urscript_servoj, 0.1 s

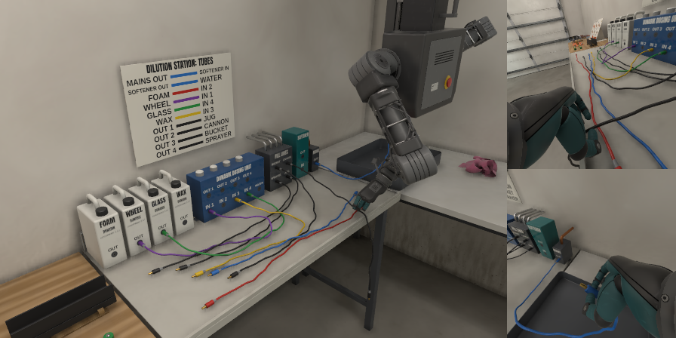R joints 38 111 -74 126 117 -25 -2, 324 -394 275, -22 41 -89, 97 10 -20, 1, tips 20 36 106, 19 59 108, 6 46 63, -10 44 56. L joints -44 13 -48 109 -62 -94 158, 101 139 41, 38 2 -92, 5 -100 0, 11, tips 17 -28 107, 17 -66 108, 7 -43 74, -10 -40 66. Torso joints 547. Base. Camera -599 1339 789, 68 -62 -39, -68 -73 -3
servoj([0.6630, 1.9398, -1.2872, 2.1966, 2.0431, -0.4367, -0.0420]) # right
rq_move(251) # right
set_thumb([0.020, 0.036, 0.106]) # right
set_index([0.019, 0.059, 0.108]) # right
set_middle([0.006, 0.046, 0.063]) # right
set_ring([-0.010, 0.044, 0.056]) # right
servoj([-0.7632, 0.2210, -0.8388, 1.9019, -1.0841, -1.6445, 2.7602]) # left
rq_move(226) # left
set_thumb([0.017, -0.028, 0.107]) # left
set_index([0.017, -0.066, 0.108]) # left
set_middle([0.007, -0.043, 0.074]) # left
set_ring([-0.010, -0.040, 0.066]) # left
set_torso([0.547])
set_base([0.000, 0.000, 0.0000])

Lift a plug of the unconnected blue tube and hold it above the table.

servoj([0.6626, 1.9406, -1.2873, 2.1972, 2.0423, -0.4362, -0.0417]) # right
rq_move(255) # right
set_thumb([0.020, 0.045, 0.102]) # right
set_index([0.020, 0.049, 0.102]) # right
set_ring([-0.011, 0.043, 0.055]) # right
servoj([-0.7414, 0.2161, -0.8171, 1.8568, -1.0627, -1.6123, 2.7742]) # left
set_thumb([0.017, -0.029, 0.107]) # left
set_index([0.017, -0.065, 0.108]) # left
set_middle([0.007, -0.043, 0.073]) # left
set_ring([-0.010, -0.041, 0.066]) # left
